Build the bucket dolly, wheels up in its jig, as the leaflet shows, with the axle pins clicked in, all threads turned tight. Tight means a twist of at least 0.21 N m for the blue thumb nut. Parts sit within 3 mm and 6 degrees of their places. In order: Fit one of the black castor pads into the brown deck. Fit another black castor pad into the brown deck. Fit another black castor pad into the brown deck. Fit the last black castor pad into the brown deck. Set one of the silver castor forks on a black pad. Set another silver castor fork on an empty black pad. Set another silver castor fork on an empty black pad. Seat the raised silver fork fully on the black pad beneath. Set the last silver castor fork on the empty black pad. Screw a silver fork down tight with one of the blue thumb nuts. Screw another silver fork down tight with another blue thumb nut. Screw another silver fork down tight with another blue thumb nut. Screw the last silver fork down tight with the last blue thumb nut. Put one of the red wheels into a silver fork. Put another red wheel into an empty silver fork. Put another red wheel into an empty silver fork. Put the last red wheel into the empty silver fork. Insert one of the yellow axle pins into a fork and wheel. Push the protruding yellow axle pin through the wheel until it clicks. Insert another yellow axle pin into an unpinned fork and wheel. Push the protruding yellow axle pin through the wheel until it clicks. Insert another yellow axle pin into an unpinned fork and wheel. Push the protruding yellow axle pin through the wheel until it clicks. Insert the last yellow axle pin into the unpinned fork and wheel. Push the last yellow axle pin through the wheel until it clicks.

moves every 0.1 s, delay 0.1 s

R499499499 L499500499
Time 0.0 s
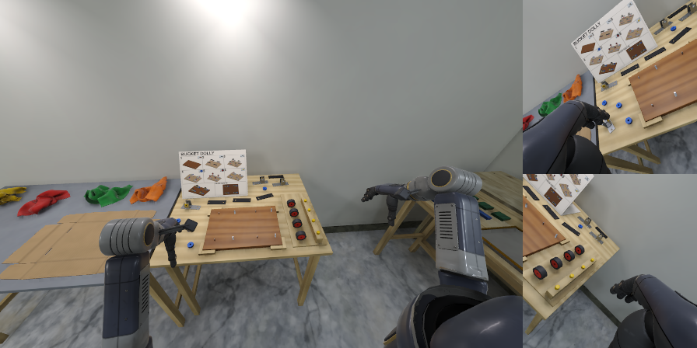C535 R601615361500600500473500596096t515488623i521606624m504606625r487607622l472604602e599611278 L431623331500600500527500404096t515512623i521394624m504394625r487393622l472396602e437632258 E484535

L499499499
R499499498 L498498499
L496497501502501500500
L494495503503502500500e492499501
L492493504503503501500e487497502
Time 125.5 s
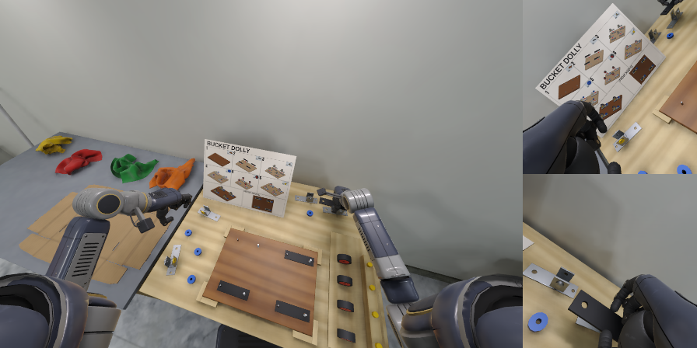C549 R571664350500600501532499595016t517525607i517567608m507545564r489543557l478541551e579629249 L428635324500600500443500418027t516482606i516424608m506456574r490460566l479461559e396615236 E500549

R469500489500486500500
R475500491500483501500
R479501492500481501500
R481500493500480501500e513495499
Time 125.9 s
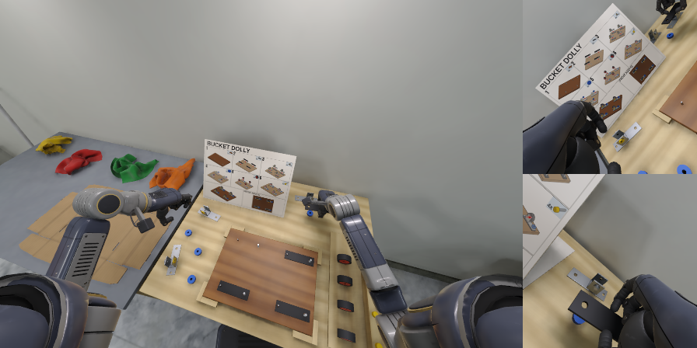C549 R557665346499600501510499599016t517525607i517567608m507545564r489543557l478541551e577630246 L428635324500600500443500418027t516482606i516424608m506456574r490460566l479461559e396615236 E500549

R482500493500481501500
R482501493500481501500
R482501493500481501500
R483500493500481500500
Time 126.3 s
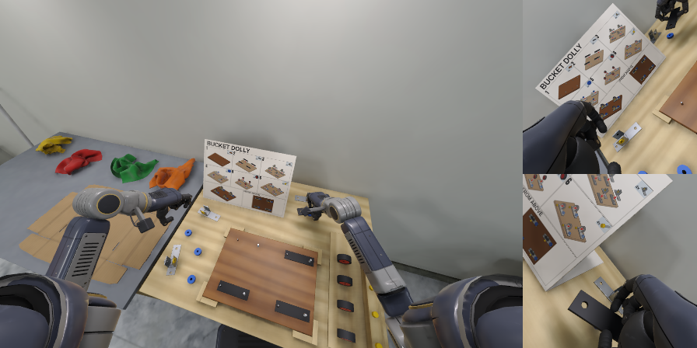C549 R549665344499600500481499598016t517525607i517567608m507545564r489543557l478541551e584627246 L428634324500600500443500418027t516482606i516424608m506456574r490460566l479461559e396615236 E500549

R483500493500481501500
R484501493499481501500
R485501493500481501500
R484501493500481501500
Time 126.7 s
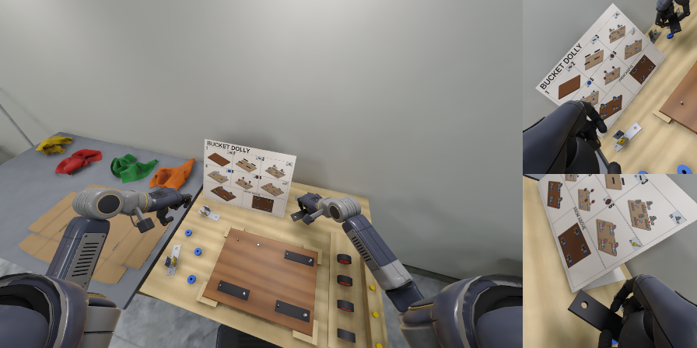C549 R541665341498600499453500588016t517525607i517567608m507545564r489543557l478541551e590623250 L428634324500600500443500418027t516482606i516424608m506456574r490460566l479461559e396615236 E500549

R484501493500481501500
R484501493500481501500
R485501493500481500500
R486501493500481500500
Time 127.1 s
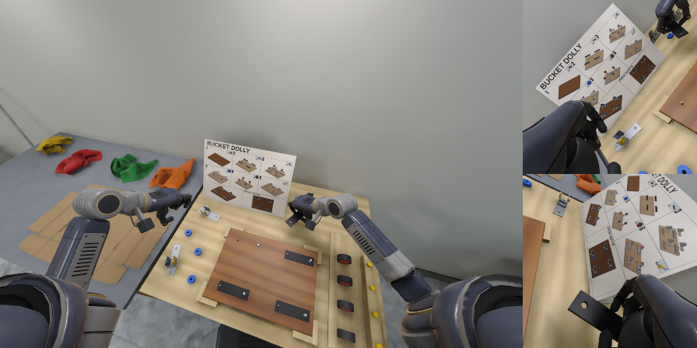C549 R534666338498600499430499571016t517525607i517567608m507545564r489543557l478541551e594619256 L428634324500600500443500418027t516482606i516424608m506456574r490460566l479461559e396615236 E500549

R485501493499482501500e507490519
R485501494499482501500
R485501494500481501500
R486501493500481500500
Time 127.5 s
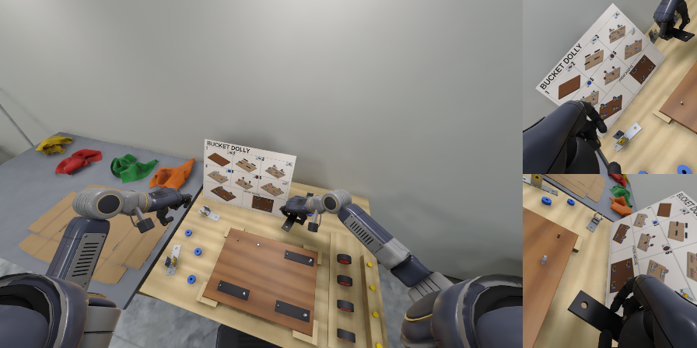C549 R528667336498600497412500548016t517525607i517567608m507545564r489543557l478541551e596616264 L428634324500600500443500418027t516482606i516424608m506456574r490460566l479461559e396615236 E500549

R486502493499481500500t499512495m500500499r500500499
R485502493499481501500
R485502493500481501500
R486501492500481500500
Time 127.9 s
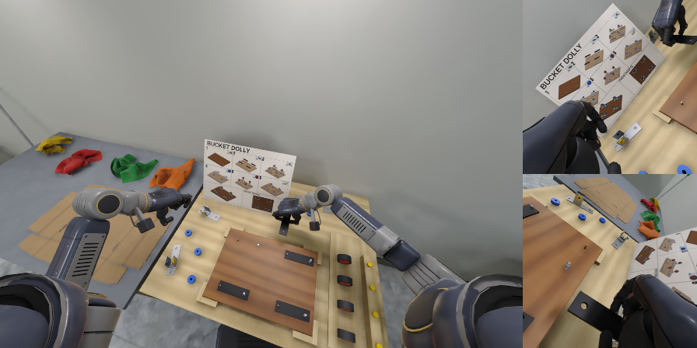C549 R521668333499600496402499521016t516525607i517567608m507545563r490543556l478541551e594613273 L428634324500600500443500418027t516482606i516424608m506456574r490460566l479461559e396615236 E500549

R486501492500481500500
R485502493500482500500
R485502493499482500500e489492524
R486502492499481500500
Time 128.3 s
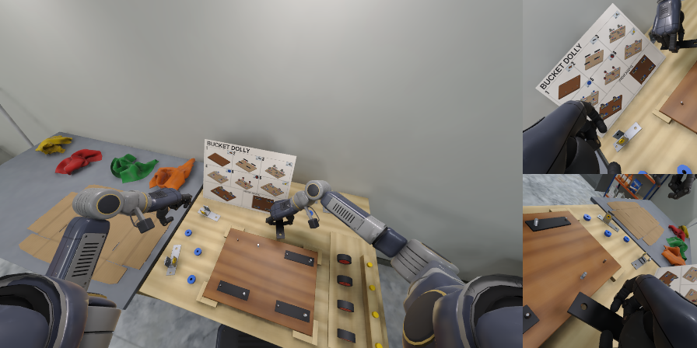C549 R514669330500600495400500492016t516525607i517567608m507545563r490543556l478541551e590611282 L428634324500600500443500418027t516482606i516424608m506456574r490460566l479461559e396615236 E500549

R485502493500481500500
R485502493500481500500
R485502492499481500500
R485502491499481500500
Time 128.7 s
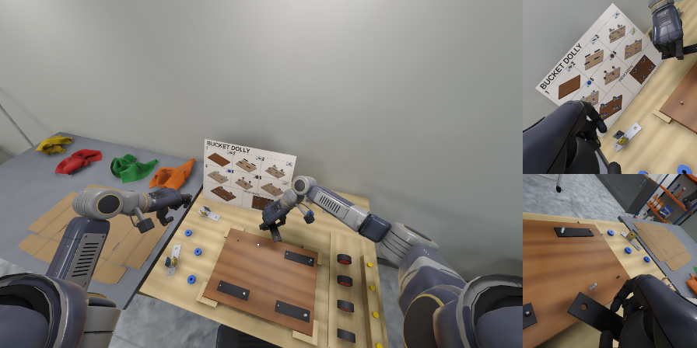C549 R508670327502600495407500463016t516525607i517567608m507545563r490543556l478541551e583608291 L428634324500600500443500418027t516482606i516424608m506456574r490460566l479461559e396615236 E500549

R484502492500481500500
R484502492500481500500
R484502492500482500500e476491519
R484503492500482500500e475491518
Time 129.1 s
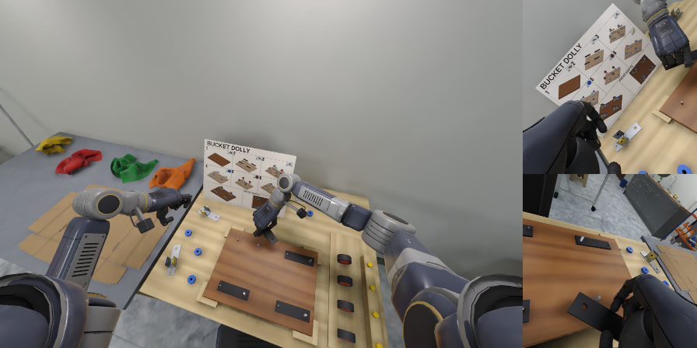C549 R501671324504600495421499438016t516525607i517567608m507545563r490543556l478541551e573606299 L428634324500600500443500418027t516482606i516424608m506456574r490460566l479461559e396615236 E500549

R484504491500481499500
R483504491500481499500
R483503491500481500500
R482504491500481500500
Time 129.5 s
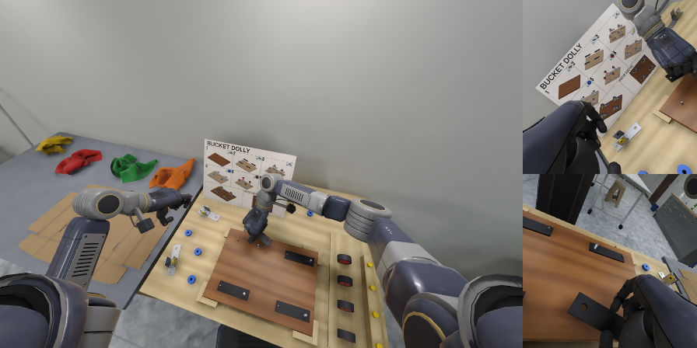C549 R493673320506600496442500418016t516525607i517567608m507545563r490543556l478541551e561603304 L428634324500600500443500418027t516482606i516424608m506456574r490460566l479461559e396615236 E500549

R482506491500482500500
R483507491500483500500
R488508493500486500500
R494508496500490500500
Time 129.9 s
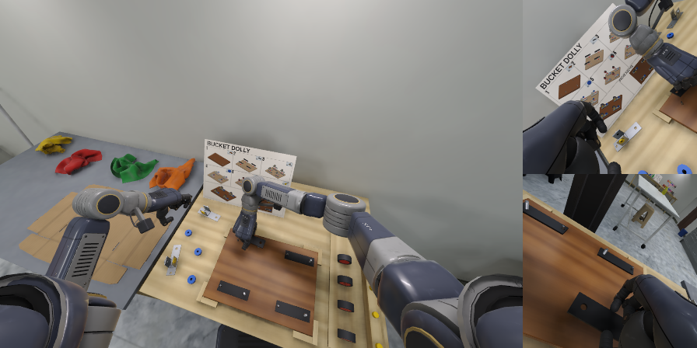C549 R486676317507600497466500406016t516525607i517567608m507545563r490543556l478541551e546601306 L428635324500600500443500418027t516482606i516424608m506456574r490460566l479461559e396615236 E500549

R499506498500494500500
hold
R501500499
R501499499501500500500
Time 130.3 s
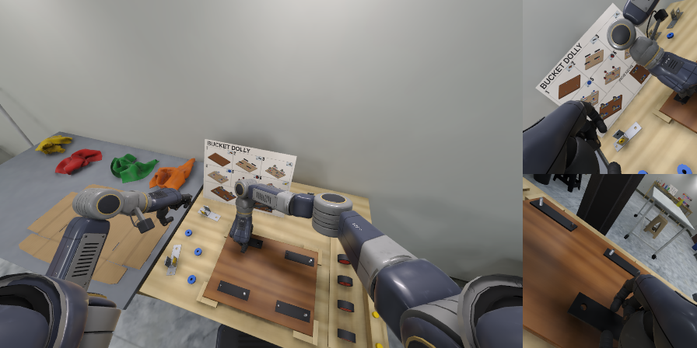C549 R485678317507600498474500404016t516525607i517567608m507545563r490543556l478541551e543601306 L428634324500600500443500418027t516482606i516424608m506456574r490460566l479461559e396615236 E500549

hold
hold
R501500499500501498500
R501502499499502496500
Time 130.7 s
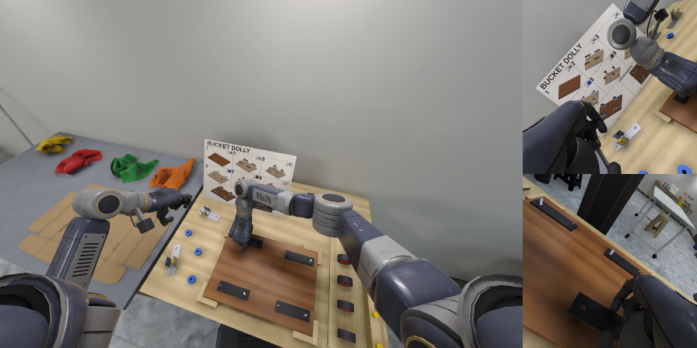C549 R485678317508600498474500404016t516525607i517567608m507545563r490543556l478541551e543601306 L428634324500600500443500418027t516482606i516424608m506456574r490460566l479461559e396615236 E500549

R501503499499502497500
R500504499
R501505499
R501506499
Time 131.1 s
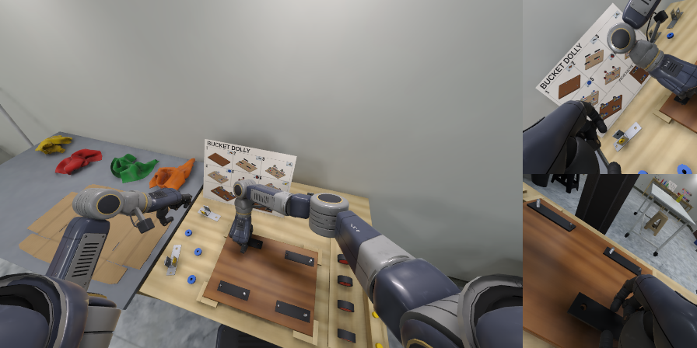C549 R485680317512599497471500404016t516525607i517567608m507545563r490543556l478541551e541601305 L428635324500600500443500418027t516482606i516424608m506456574r490460566l479461559e396615236 E500549

R501507499
R501507498
R501507499
R501506499t501512494
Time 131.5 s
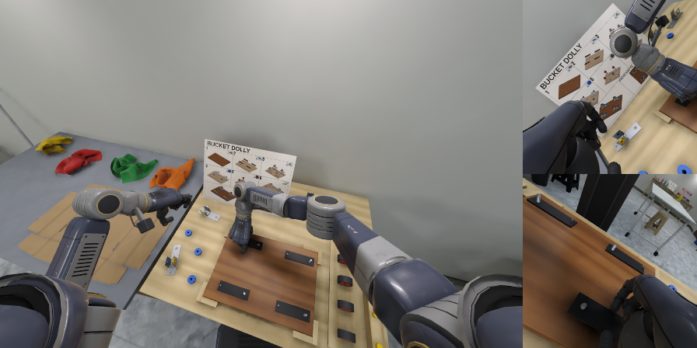C549 R485683317511599497471500404016t516525607i517567608m507545563r490543556l478541551e538602304 L428634324500600500443500418027t516482606i516424608m506456574r490460566l479461559e396615236 E500549

R501505499
R501503499
R501501499
hold
